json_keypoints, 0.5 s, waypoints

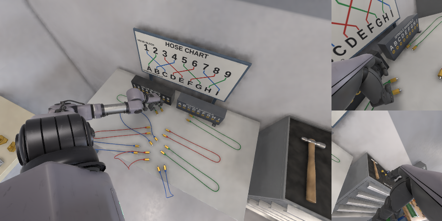R 406 -311 295, 48 -16 -86, 87 20 44, 96, tips 15 -12 123, 26 105 124, 5 106 125, -16 106 122, -40 102 103. L 353 487 78, 5 -13 -99, -99 -16 -3, 13, tips 16 -27 108, 23 -65 109, 5 -43 74, -11 -40 66, -27 -38 59. Base. Head 62 62. Camera 190 57 896, 22 41 -88, 88 -47 0
{"right": {"points": [348.8, -291.9, 398.8, 355.5, -322.8, 269.4, 456.7, -299.0, 320.9], "thumb": [15.1, -12.1, 123.0], "index": [25.9, 105.5, 124.4], "middle": [5.0, 106.4, 125.3], "ring": [-16.1, 106.3, 121.7], "little": [-39.7, 102.1, 103.1]}, "left": {"points": [347.2, 502.4, 196.7, 337.0, 484.1, 77.4, 369.2, 489.2, 78.3], "thumb": [15.6, -26.8, 108.3], "index": [22.6, -65.3, 109.1], "middle": [5.0, -43.5, 74.1], "ring": [-11.3, -39.8, 66.2], "little": [-27.1, -37.7, 59.5]}, "base": [0.0, 0.0, 0.000], "head": [1.078, 1.083]}

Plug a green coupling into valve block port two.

{"right": {"points": [348.9, -292.0, 398.8, 355.6, -323.0, 269.4, 456.8, -299.2, 320.9], "thumb": [15.0, -12.0, 123.1], "index": [25.9, 105.4, 124.4], "middle": [5.0, 106.3, 125.3], "ring": [-16.1, 106.2, 121.8], "little": [-39.7, 102.0, 103.2]}, "left": {"points": [345.0, 531.6, 147.6, 330.6, 515.7, 28.4, 363.1, 519.2, 28.5], "thumb": [15.5, -27.0, 108.3], "index": [22.4, -65.4, 109.2], "middle": [5.0, -43.5, 74.0], "ring": [-11.2, -39.8, 66.1], "little": [-26.7, -37.4, 59.9]}, "base": [-0.1, 0.0, 0.000]}
